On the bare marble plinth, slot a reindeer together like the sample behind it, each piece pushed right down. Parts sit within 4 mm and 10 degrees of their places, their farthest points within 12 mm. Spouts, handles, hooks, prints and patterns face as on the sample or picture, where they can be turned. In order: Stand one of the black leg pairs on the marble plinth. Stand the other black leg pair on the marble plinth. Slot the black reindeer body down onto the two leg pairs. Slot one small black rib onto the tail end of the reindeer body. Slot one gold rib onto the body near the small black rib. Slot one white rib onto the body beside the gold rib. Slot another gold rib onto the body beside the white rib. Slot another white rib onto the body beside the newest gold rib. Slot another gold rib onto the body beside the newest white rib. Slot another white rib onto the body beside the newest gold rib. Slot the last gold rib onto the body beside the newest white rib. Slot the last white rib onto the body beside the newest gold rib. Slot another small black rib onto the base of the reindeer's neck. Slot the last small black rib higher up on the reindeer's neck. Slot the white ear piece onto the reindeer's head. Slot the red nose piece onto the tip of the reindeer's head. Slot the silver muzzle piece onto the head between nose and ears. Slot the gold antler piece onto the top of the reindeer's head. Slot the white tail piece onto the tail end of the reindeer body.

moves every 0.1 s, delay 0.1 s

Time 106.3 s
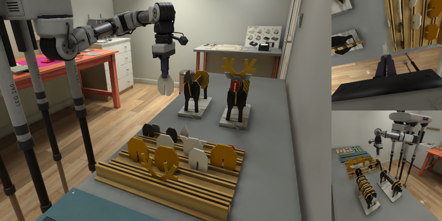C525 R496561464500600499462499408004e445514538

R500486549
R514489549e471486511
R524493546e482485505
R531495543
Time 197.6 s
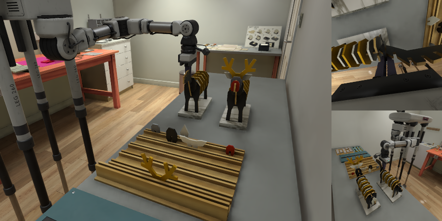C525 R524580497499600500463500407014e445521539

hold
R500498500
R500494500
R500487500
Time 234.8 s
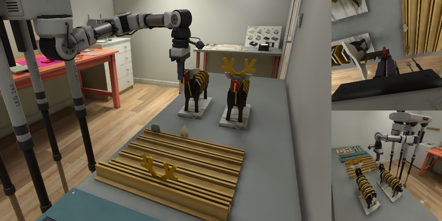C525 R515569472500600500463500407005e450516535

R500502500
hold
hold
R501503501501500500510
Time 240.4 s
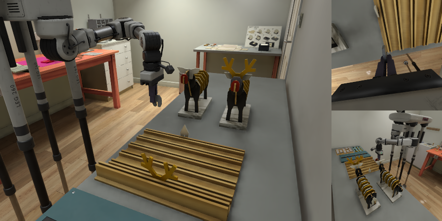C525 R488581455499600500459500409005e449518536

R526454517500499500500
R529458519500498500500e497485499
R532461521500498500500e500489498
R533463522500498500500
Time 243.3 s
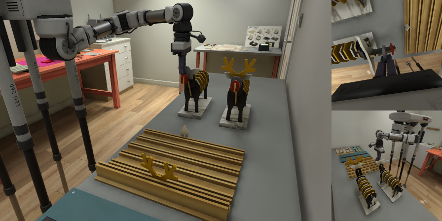C525 R516564476500600500464500407005e449514535

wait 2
R501505503
R502507503
R502509504
R502510504
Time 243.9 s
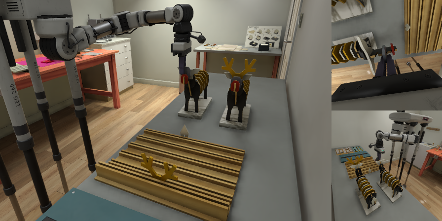C525 R517565477500600500464500407005e449514535

R501510504
hold
hold
hold
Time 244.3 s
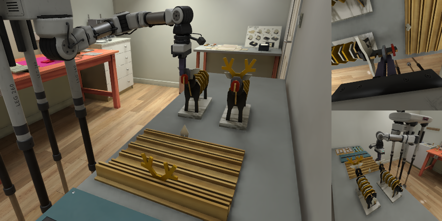C525 R517566477501600499464500407005e449515536

R501509503
R501512503
R501513503
R501511503
R501510503
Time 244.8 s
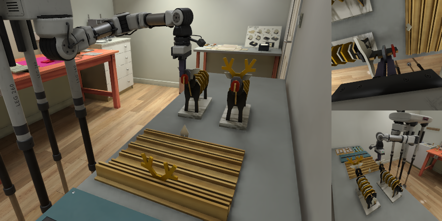C525 R517568477501600500464500407005e449516536

R502509504
hold
R501507503
R500504502
R500501500
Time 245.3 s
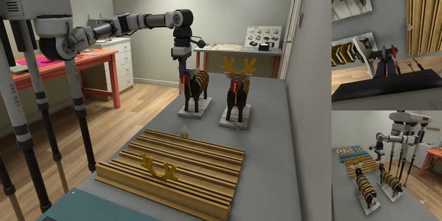C525 R517569477501600500464500407005e449516536

R500501500
hold
R500501501
hold
R500501501500500500510
R500501501500500500508
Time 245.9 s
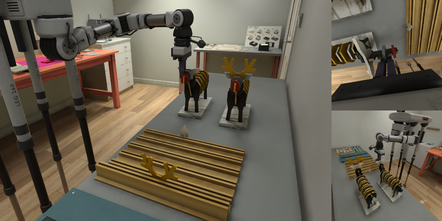C525 R517569477500600500464500407005e449516536

hold
hold
hold
R500495499
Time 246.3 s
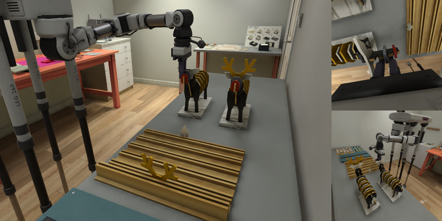C525 R517569477500600500464500407013e449516536

R500489499
R500479500
R499471498
R496471484
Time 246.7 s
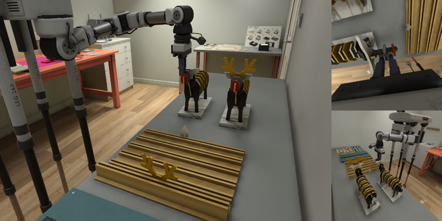C525 R517562477500600500464500407013e449512535

R492479468500501501506
R489493457501503500500
R488507453500503500500
R487513452500502500500
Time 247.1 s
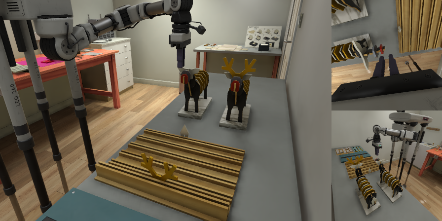C525 R513556462500600501462501408016e456508528

R487515452500502500500
R487515451500503500500e525506477
R487514451499503501500
R488514451499503501500
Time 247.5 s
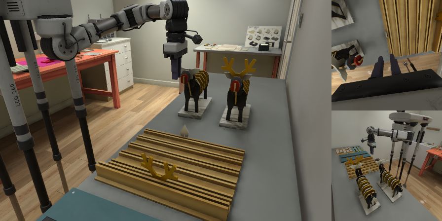C525 R507562441500600501458501409019e466509518

R488515452500503500500
R487515452
R487514452499502500500
R488514452499503500500
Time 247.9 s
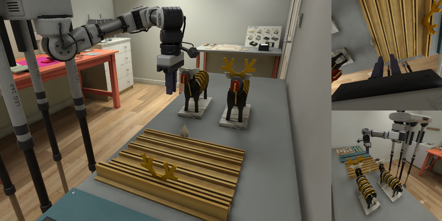C525 R502569420500600501455501411019e477510503

R488514451500503500500
R487514451500503500500
R487514451499503500500
R487515452499502500500
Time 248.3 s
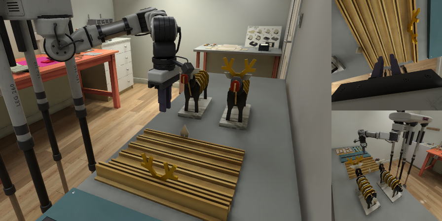C525 R497575398499600501451500413019e485512484

R488515453500502500500
R489517457500502500500
R490520462499502500500e506516464
R493522473499502500500
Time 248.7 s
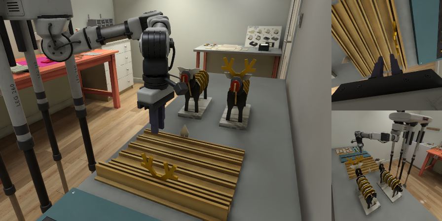C525 R492582378499600501448500414019e488517466

R496522484
R498517493
R499510497
R500505500
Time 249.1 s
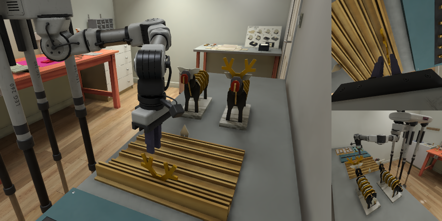C525 R490590372499600500447500415019e489521461

hold
hold
hold
R501504501
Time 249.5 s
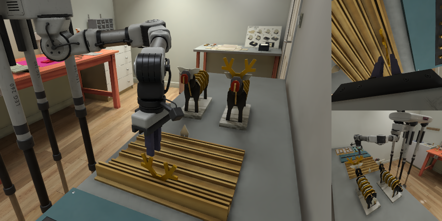C525 R490591372499600500447500415019e489522461

R501510501
R501518501
R501523500
R500525500
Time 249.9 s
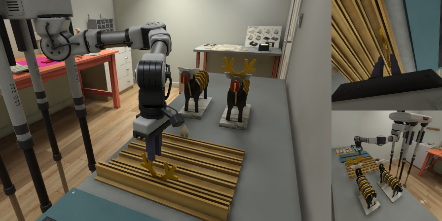C525 R491598373499600500447500415019e489525461

R500524500
R500523500
R500521500
R500516500
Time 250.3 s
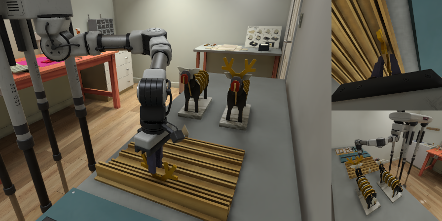C525 R491608373499600500447500415019e489530460

R500510500
hold
hold
R500500500500500499481
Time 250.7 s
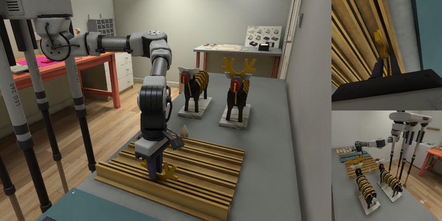C525 R491611373499600500447500415019e489531460

hold
R500500500500500500500
hold
hold
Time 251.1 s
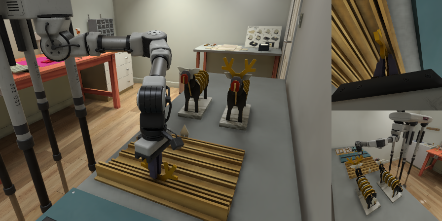C525 R491611373500600500447500415006e489531460

hold
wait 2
R500491500
R500481500
R499471500
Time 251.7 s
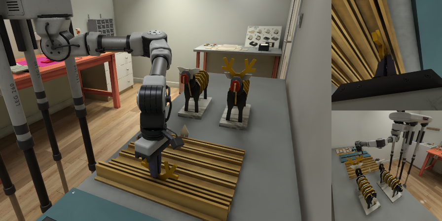C525 R491608373500600500447500415005e489529460

R500465501
R503461509
R505461520500499500500
R508465532500498500500
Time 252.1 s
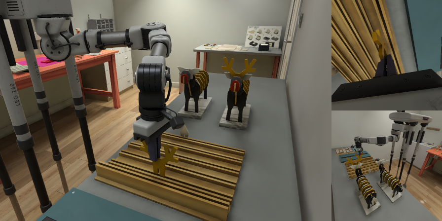C525 R491593375500600500447500415005e489520466

R511470541500498500500
R513474546500498501500
R513476547501497501500e488490546
R513476547501497500500
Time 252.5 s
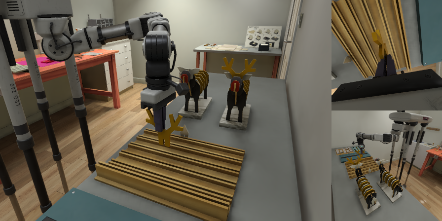C525 R496580393500600499450499413005e485514485

R513477547500498500500
R513476548500498500500
R513477548501497500500
R513477547501497500500
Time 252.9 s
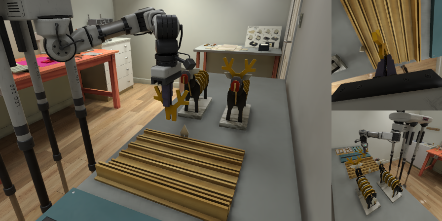C525 R501569414500600499454499411005e476509503

R513476547
R513476548500498500500
R514477548500497500500
R513477547500497500500
